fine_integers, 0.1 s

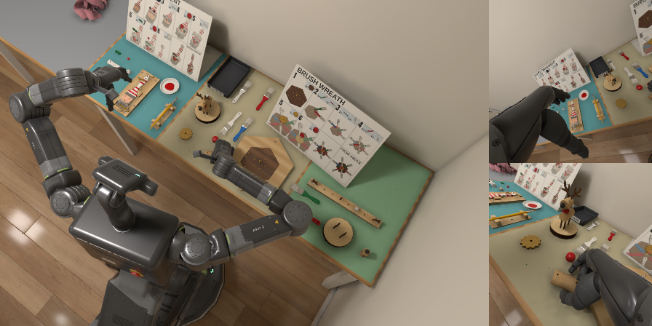R 458 -86 25, -5 34 -94, 99 13 0, 25, tips 15 19 124, 15 75 125, 6 44 74, -10 40 66, -21 39 59. L 418 201 371, 0 0 -100, -100 0 0, 96, tips 15 12 123, 21 -106 124, 4 -106 125, -13 -107 122, -28 -104 102. Base. Camera -53 -425 1419, 35 14 -93, 37 -93 0
45834,-8614,2548,-18816,-21520,-3340,2530,1455,1914,12413,1502,7515,12547,647,4372,7419,-1013,3986,6609,-2115,3914,5946,41754,20104,37118,-22199,22211,-6,9600,1504,1198,12309,2111,-10566,12423,397,-10620,12530,-1256,-10690,12154,-2816,-10437,10222,0,0,0

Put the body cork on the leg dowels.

45832,-8568,2042,-18828,-21520,-3346,2493,1452,1918,12411,1492,7466,12550,647,4374,7431,-1018,3979,6608,-2157,3911,5950,41727,20098,37131,-22202,22214,-10,9600,1502,1196,12309,2112,-10564,12424,397,-10618,12530,-1257,-10691,12154,-2817,-10436,10223,1,1,-1
